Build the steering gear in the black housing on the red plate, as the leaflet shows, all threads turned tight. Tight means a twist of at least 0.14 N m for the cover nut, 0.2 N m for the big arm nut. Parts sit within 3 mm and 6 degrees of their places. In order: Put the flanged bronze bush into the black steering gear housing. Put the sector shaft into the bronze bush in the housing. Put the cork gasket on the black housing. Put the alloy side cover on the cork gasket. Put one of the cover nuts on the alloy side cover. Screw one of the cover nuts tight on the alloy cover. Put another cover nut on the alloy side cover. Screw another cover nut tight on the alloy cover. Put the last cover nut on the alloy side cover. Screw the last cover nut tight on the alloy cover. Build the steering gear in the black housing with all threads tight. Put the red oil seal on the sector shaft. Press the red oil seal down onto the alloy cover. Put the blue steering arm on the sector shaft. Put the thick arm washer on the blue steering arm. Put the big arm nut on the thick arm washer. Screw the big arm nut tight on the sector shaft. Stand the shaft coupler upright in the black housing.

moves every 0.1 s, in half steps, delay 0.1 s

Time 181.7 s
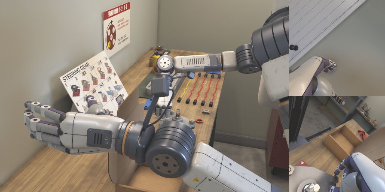C522 R524650547499600500509500400013t515527624i515567626m506544574r490540566l479539559e596588562 L462563395443497582582509557096t515512623i521394624m504394625r487393622l472396602e582604357

R499498502501422498500t500505500i500492499
R502500501501452498500t500502500i500497499
R502500501501484498500t501508498i502488497m500500499r500500499l500500499
R503500502501522498500t502516494i504480493m500500497r500500497l500500497
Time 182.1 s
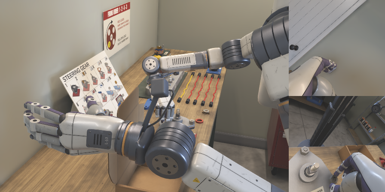C522 R524650547500600500544500410008t515531625i515563626m506544574r490540566l479539559e587584560 L462563395443497582582509557096t515512623i521394624m504394625r487393622l472396602e582604357

R500500503500556500500t503524491i505473489
R500500503500586500500t502521493i503477491m500500497r500500497
R500500503500606500500t503522492i503475490m500500497r500500497l501500498e600522523
R502500501500616500500m500500497l501501498
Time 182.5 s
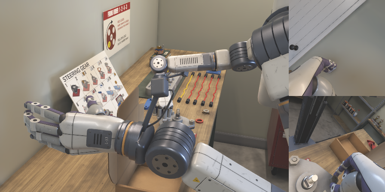C522 R523650547500600501493501400005t515532624i517561626m506544571r490540562l479539556e600588563 L462563395443497582582509557096t515512623i521394624m504394625r487393622l472396602e582604357

R502500501500620500500i503476490m500500497r500500497l500501498
R502500501499618502500t507522491i495478489m500500497r500500497l500500498
R501498498499616502500t511522492m500500497l500500498e596526483
R500496497500614503500t514521492i493479489m500500497r499501497l500500498e581558443
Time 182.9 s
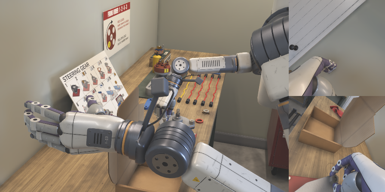C522 R524650547501600500422501437001t508535623i524558625m506544567r491540559l479540553e621592563 L462563395443497582582509557096t515512623i521394624m504394625r487393622l472396602e582604357

R498498499500612503500t515521492m500500497l500501498e561580409
R499498502500604503500
R499498502500590500500t512523491i501478490m500501498r500501499l500501499
R500498500500560500500
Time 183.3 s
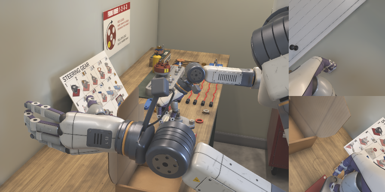C522 R523650547500600499400500504005t519532624i516560625m506544564r490541557l478541552e630606547 L462563395443497582582509557096t515512623i521394624m504394625r487393622l472396602e582604357

Rt504523491i504479491r500502499
Rt500522491
hold
R499498494500500500500t498522492i501476490
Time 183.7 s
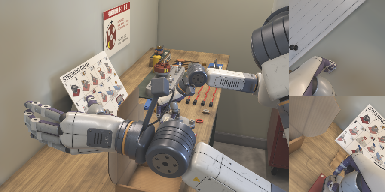C522 R524650548500600500401500516005t522533624i520561626m506545563r490543556l478542551e630608544 L462563395443497582582509557096t515512623i521394624m504394625r487393622l472396602e582604357

hold
hold
R499498494500496500500t503515495i495482492
R498498496500488500500t504503499i496495498
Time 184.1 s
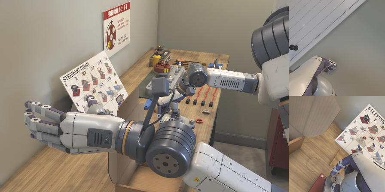C522 R524650547500600500401500516005t514532624i524559626m506545563r490543556l478542551e630608544 L462563395443497582582509557096t515512623i521394624m504394625r487393622l472396602e582604357

R500498497500470500500t505498500i499503500
R501498498500448500500t505497500i502505500e493470547
R501500498500422500500t503495500i501507500m500500501r500500501l500500501
R500502500498404499500t500495500i498507500m500499505r500500503e464454563
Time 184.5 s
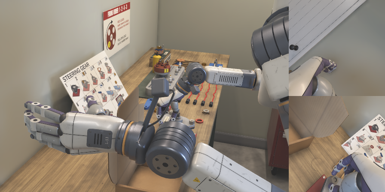C522 R524650547500600500402500481011t519528624i523564626m506545563r490543556l478542551e629602552 L462563395443497582582509557096t515512623i521394624m504394625r487393622l472396602e582604357

R499500504498396499500t497498500i496504500m500500506r500499503l501498505
R499500502498394499500i495501500m500500506r500498507l500499503
R500500500500392500500t497501500m500500506r500499504l501497504
R500500497500392500500i497499500m500499505r500500504l501498503
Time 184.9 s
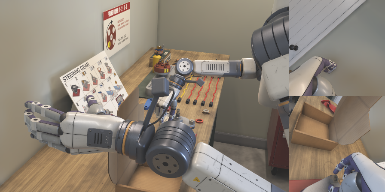C522 R524650547500600501440501420015t516526624i518568626m506544570r490541562l478540555e616595560 L462563395443497582582509557096t515512623i521394624m504394625r487393622l472396602e582604357

R498498499500390500500i497499499r500500502l501499503
R498498499498394499500t500504500i498495499r500499503l500501503
R500500500498408499500i499495500m500500501l500501502
R500500500498426499500
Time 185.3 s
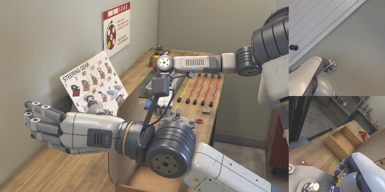C522 R524650547499600500508500400010t515529624i515564625m506544574r490540565l479539559e597590560 L462563395443497582582509557096t515512623i521394624m504394625r487393622l472396602e582604357

R502500501501456498500t500503500i500501500
R502500501501486498500t500504499i501495498
R502500501501526498500t501512496i502486495m500500497r500500498l500500498
R501500498500560500500t502520493i503478492r500500497
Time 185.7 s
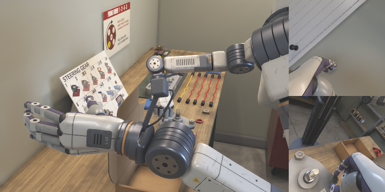C522 R524650547500600500520500402008t515531624i516563625m506544574r490540565l479539559e593589559 L462563395443497582582509557096t515512623i521394624m504394625r487393622l472396602e582604357

R502500501500590500500t502522492i503478491m500500497l501500497
R502500501500608500500m500500497r500500497
R502500501502616501500i504479492m500500497r500500497l501501497
R502500501502618501500m500500497
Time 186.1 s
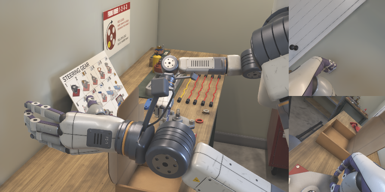C522 R524650547501600501452501412006t515532623i515561624m506544570r490540562l479539556e611595560 L462563395443497582582509557096t515512623i521394624m504394625r487393622l472396602e582604357

R502500501499616502500m500500497r500500497l500500498
R501500498499614502500t503520493m500500497l500500498e579540456
R501500498500614503500m500500497r500501497l500500498e560556430
R501498498502614501500
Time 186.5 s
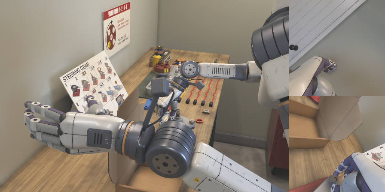C522 R524650547501600500404500473006t514532623i517561625m506544566r490540559l479540553e628602553 L462563395443497582582509557096t515512623i521394624m504394625r487393622l472396602e582604357

R498498499502614501500t504521493m500500497l500501498e513568393
R498500499502618501500m500501498r499501499
R500498500502620501500
R500500500501618498500t503518493i501482493e442546379
